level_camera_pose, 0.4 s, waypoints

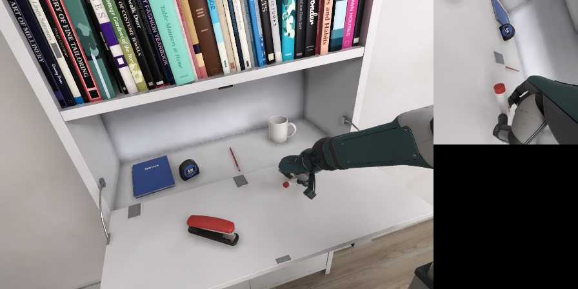R 178 533 592, 28 91 30, -68 -3 74, 4, tips 18 32 106, 18 59 109, 6 45 63. Camera 578, -7 53 85, 99 13 0
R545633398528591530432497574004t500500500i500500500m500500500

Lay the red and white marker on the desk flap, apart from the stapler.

R549637384526594523438498578000t500505497i502490494m500500501
